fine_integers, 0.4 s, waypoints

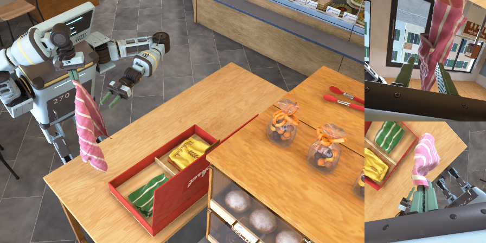R 431 -78 553, 10 0 -99, -58 -82 -6, 2. L 382 59 324, 25 -95 -17, 97 26 0, 41. Base. Camera 1583 -533 1433, -54 48 -69, 68 73 -2
43124,-7840,55322,-29644,9445,-1546,197,38232,5871,32391,11223,14553,-9455,4137,0,0,0

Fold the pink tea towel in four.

43126,-7843,55333,-29639,9461,-1551,0,39453,3974,32178,11088,14666,-9332,3437,2,2,0
